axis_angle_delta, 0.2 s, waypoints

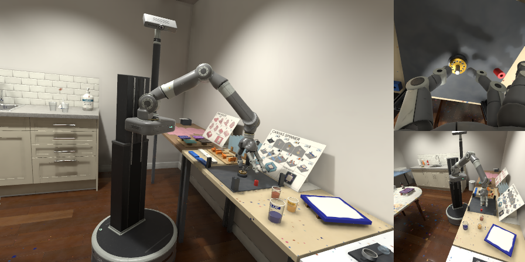R 658 208 72, 0 -1 -100, 91 -41 1, 33, tips 0 -29 176, 30 124 157, 0 27 178, -30 125 157. Base. Camera 1062 -1026 516, -51 83 -20, 84 54 10

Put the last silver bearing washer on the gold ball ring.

position: -1.7 2.0 3.0; rotation: -0.06 0.15 0.99 0.5; gripper: 3.4; thumb: 0.0 0.0 0.0; index: 0.0 0.0 0.0; middle: 0.0 0.1 0.0; ring: 0.0 0.0 0.0
base: 0.0 0.0 0.0
